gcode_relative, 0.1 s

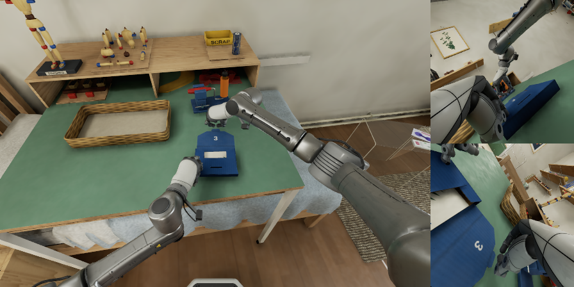R 762 -3 40, 39 3 -92, 3 100 4, 0, tips 18 41 122, 19 61 124, 7 47 80, -11 43 71. L 537 56 41, 64 -20 -74, -70 22 -68, 0, tips 22 -48 87, 20 -46 132, 6 -47 80, -11 -43 72. Base. Head 0 49. Camera 132 0 641, 66 0 -75, 0 -100 0

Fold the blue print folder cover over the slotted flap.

T1 G91 G1 X-0.3 Y-0.1 Z0.3
T1 M100 (thumb) 0.2 1.1 0.0
T1 M100 (index) 0.1 -1.2 0.1
T2 G91 G1 X0.4 Y0.0 Z2.6 A-0.2 B-0.1 C-0.1 S0.0
